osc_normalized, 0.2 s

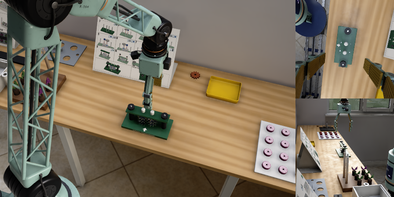R 530 -259 234, 0 0 -100, 100 0 0, 120. Base. Camera -312 -502 1265, 61 19 -77, 31 -95 1

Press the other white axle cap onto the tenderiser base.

done
